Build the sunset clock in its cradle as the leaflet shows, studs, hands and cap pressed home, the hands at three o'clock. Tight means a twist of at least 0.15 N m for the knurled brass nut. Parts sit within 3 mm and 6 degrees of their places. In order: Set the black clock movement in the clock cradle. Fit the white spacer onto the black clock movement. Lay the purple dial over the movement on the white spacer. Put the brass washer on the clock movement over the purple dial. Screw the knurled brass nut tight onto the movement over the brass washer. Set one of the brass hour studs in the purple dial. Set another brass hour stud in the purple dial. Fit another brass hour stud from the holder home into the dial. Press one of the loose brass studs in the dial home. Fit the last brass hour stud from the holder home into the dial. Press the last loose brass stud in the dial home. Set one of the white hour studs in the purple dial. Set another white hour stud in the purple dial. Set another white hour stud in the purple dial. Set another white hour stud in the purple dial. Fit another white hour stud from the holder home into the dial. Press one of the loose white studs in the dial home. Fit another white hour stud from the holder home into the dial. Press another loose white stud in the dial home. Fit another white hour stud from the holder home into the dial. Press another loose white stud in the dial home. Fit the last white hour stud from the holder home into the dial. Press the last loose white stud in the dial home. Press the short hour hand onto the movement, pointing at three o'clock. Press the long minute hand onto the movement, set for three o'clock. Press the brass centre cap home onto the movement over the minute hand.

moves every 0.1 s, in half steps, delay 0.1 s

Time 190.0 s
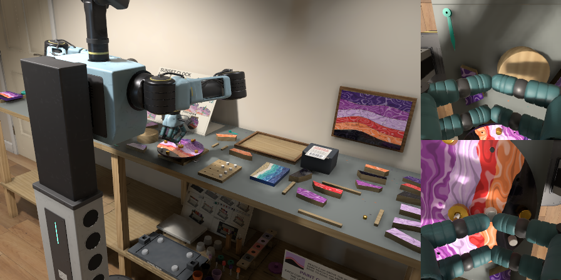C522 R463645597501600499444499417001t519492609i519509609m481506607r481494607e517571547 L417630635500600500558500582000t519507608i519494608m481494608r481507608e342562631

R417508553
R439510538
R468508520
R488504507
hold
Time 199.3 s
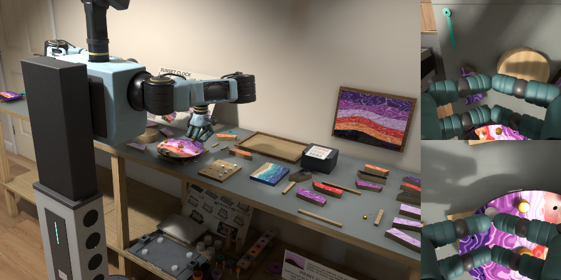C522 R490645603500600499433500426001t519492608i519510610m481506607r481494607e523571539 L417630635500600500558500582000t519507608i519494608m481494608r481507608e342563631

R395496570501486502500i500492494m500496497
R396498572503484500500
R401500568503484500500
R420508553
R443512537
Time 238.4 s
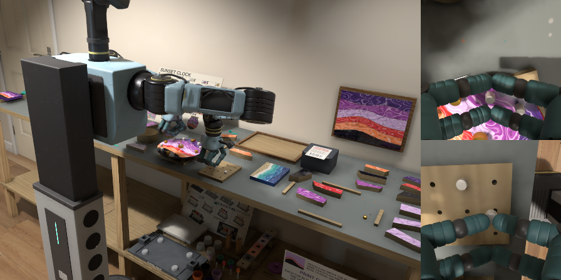C522 R504651561500600500439500421002t519492609i519509609m481506607r481494607e535571498 L463649623500600500581500558000t519507609i519494608m481494608r481507608e391570634

R416486584500520500500
R416486581501520502500
R418486580501520502500
R428488570501516502500
R444492555501512502500
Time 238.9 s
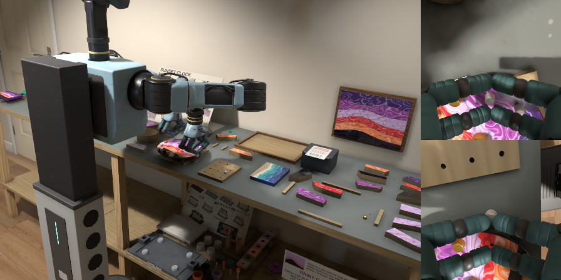C522 R487648579500600499427500432002t519492609i519509609m481506607r481494607e531572524 L463649624500600500581500558000t519507609i519494608m481494608r481507608e391570634

R463494534503508500500
R482496516
hold
hold
R499500498
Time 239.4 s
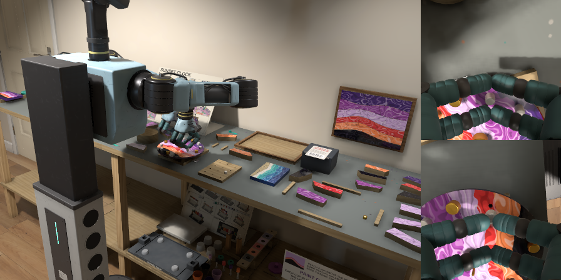C522 R480647585500600500424500435002t519492609i519509609m481506607r481494607e529573529 L463649624500600500581500558000t519507609i519494608m481494608r481507608e391570634

hold
R499502498497500500500
R500506497494500499500 L499500498
R500510497493500498500 L499502498
R500512497
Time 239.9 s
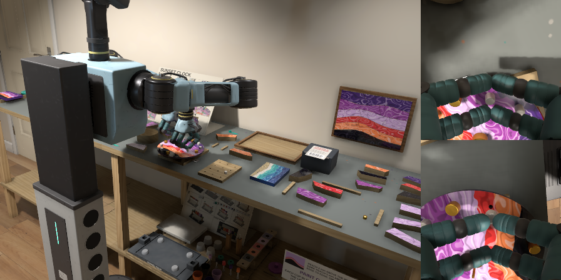C522 R481648585500600498424499435002t519492609i519509609m481506607r481494607e528573530 L463649624500600500581500558000t519507609i519494608m481494608r481507608e391570634

R500512497496500498500 L499502498
R499510498 L498502497
R499508498 L498504497
hold
R499502498 L497502500
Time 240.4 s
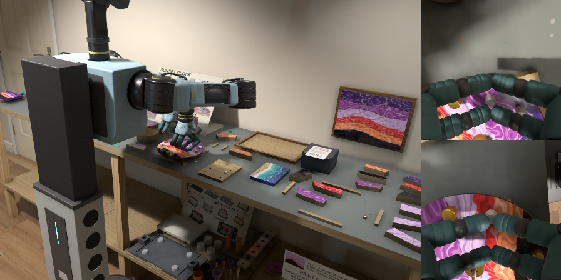C522 R481650585501600496424498435002t519492609i519509609m481506607r481494607e528574531 L463650623500600500581500558000t519507609i519494608m481494608r481507608e391571634

R499502498 L497502500
Lm500501499
L499502498
R499502498 L499502498
R499504498 L498502497
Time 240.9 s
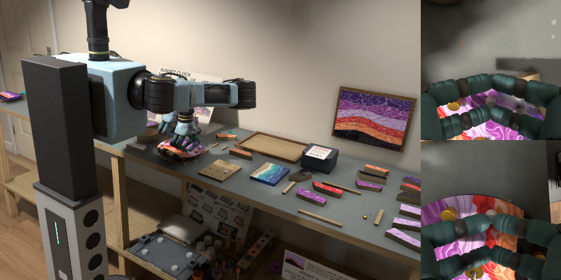C522 R481651585501600496424498435002t519492609i519509609m481506607r481494607e528575531 L463651624500600500581500558000t519507609i519494608m481493608r481507608e391571634

R499504498 L498502497
R500504500
hold
hold
Lm500502499
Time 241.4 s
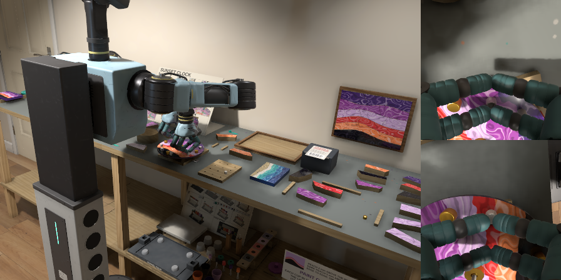C522 R481652585501600496424498435002t519492609i519509609m481506607r481494607e528575532 L463651623500600500581500558000t519507609i519494608m481494608r481507608e391571634

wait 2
R499506498t500505497i500492495m500494497r500505497 L499510498
R499514498t500508494i500488491m500491493r500509493 L499520498
R499520498m500490493 L499526498
R499526498r500509493 L499530498m500501500r500499500
R499526498r500509493 L500530500
Lm500500503
